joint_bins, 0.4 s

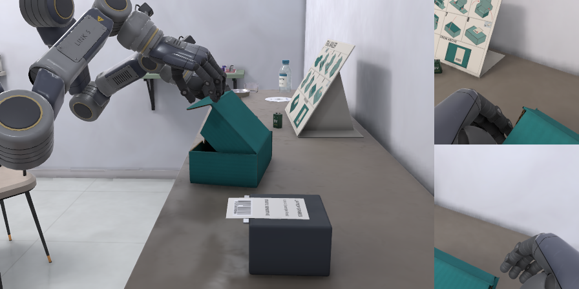R joints 17 53 -65 110 15 -88 71, 497 12 195, 23 32 -92, 97 -6 22, 40, tips 15 19 125, 21 74 126, 4 74 126, -13 75 122, -27 77 109. L joints 75 29 -85 115 4 -70 88, 515 225 107, 51 -41 -76, -62 -78 0, 1, tips 15 -38 124, 20 -56 126, 4 -51 124, -13 -59 121, -28 -50 109. Torso joints 624. Base. Camera 690 -909 342, -17 95 -26, 98 18 -1

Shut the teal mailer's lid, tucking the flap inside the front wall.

116 153 134 108 163 139 82 106 128 128 128 128 128 128 128 128 128 128 128 128 128 128 128 128 128 128 128 128 128 128 0 128 128 128 128 128 128 128 128 128 128 128 128 128 128 128 128 128 128 128
